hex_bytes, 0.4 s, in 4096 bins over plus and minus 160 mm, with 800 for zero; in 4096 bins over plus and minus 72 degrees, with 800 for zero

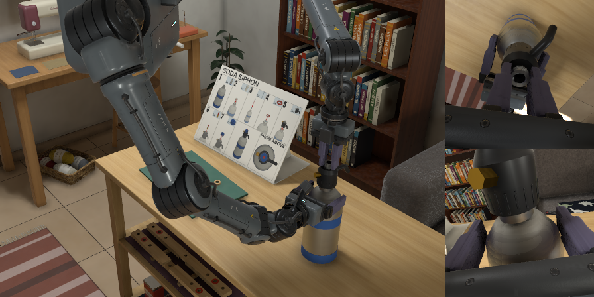R 274 864 1230, 67 7 74, 74 0 -67, 90. L 274 764 1230, 0 100 0, 83 0 -55, 23. Base. Camera 1847, 0 51 86, 100 0 0

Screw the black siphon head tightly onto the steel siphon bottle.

80080080080080080023B8008037F680B808D83FFF800800800
